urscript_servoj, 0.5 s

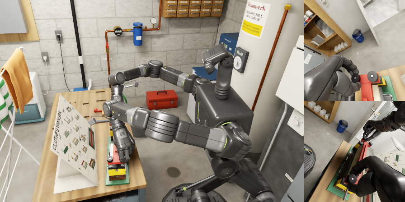R joints 100 47 -87 91 121 -71 -50, 491 -149 152, 0 1 -100, -1 100 1, 22, tips 16 28 125, 24 64 126, 6 64 126, -10 40 66, -22 39 59. L joints 121 9 -121 77 116 -109 171, 484 121 152, 0 0 -100, 41 -91 0, 22, tips 14 -28 125, 24 -64 126, 7 -66 126, -10 -40 66, -22 -39 60. Torso joints 239. Base. Camera 443 807 881, -10 -84 -54, -99 10 3
servoj([1.7421, 0.8190, -1.5216, 1.5856, 2.1103, -1.2320, -0.8680]) # right
rq_move(197) # right
set_thumb([0.016, 0.028, 0.125]) # right
set_index([0.024, 0.064, 0.126]) # right
set_middle([0.006, 0.064, 0.126]) # right
set_ring([-0.010, 0.040, 0.066]) # right
set_little([-0.022, 0.039, 0.059]) # right
servoj([2.1148, 0.1489, -2.1061, 1.3506, 2.0304, -1.9040, 2.9884]) # left
rq_move(196) # left
set_thumb([0.014, -0.028, 0.125]) # left
set_index([0.024, -0.064, 0.126]) # left
set_middle([0.007, -0.066, 0.126]) # left
set_ring([-0.010, -0.040, 0.066]) # left
set_little([-0.022, -0.039, 0.060]) # left
set_torso([0.239])
set_base([0.000, 0.000, 0.0000])

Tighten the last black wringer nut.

servoj([1.7681, 0.8568, -1.5506, 1.6624, 2.0394, -1.1437, -0.6892]) # right
rq_move(243) # right
set_thumb([0.016, 0.043, 0.121]) # right
set_index([0.023, 0.056, 0.124]) # right
set_middle([0.006, 0.059, 0.124]) # right
set_ring([-0.010, 0.040, 0.061]) # right
set_little([-0.021, 0.040, 0.056]) # right
servoj([2.1435, 0.1552, -2.1149, 1.4252, 1.9702, -1.8645, 2.8823]) # left
rq_move(245) # left
set_thumb([0.016, -0.044, 0.119]) # left
set_index([0.022, -0.053, 0.123]) # left
set_middle([0.006, -0.055, 0.122]) # left
set_ring([-0.010, -0.040, 0.061]) # left
set_little([-0.021, -0.040, 0.056]) # left
